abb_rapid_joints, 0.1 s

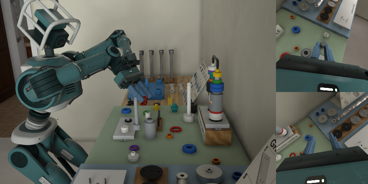R joints 122 57 -101 120 -115 95 85, 497 -302 270, 63 -36 -68, -47 -88 3, 46. L joints 118 21 -111 105 -67 25 0, 439 -109 204, 18 -73 -66, -97 -24 -1, 16. Torso joints 288. Base. Camera 577 -1297 596, -10 95 -29, 99 9 -5
T_ROB_R: MoveAbsJ [121.6,57.4,-101.0,119.6,-114.6,94.9,84.6], vmax, fine, tool0;
T_ROB_R: g_MoveTo 46.3;
T_ROB_L: MoveAbsJ [118.3,20.6,-111.4,105.4,-67.0,25.1,0.4], vmax, fine, tool0;
T_ROB_L: g_MoveTo 15.8;
Set_torso [287.7];
Set_base [0.0,0.0,0.0];

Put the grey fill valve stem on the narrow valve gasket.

T_ROB_R: MoveAbsJ [119.7,58.6,-101.9,117.1,-117.9,92.8,84.8], vmax, fine, tool0;
T_ROB_L: MoveAbsJ [119.5,32.7,-109.0,114.4,-64.4,30.4,-4.8], vmax, fine, tool0;
T_ROB_L: g_MoveTo 0.4;
Set_base [-0.2,0.2,0.0];
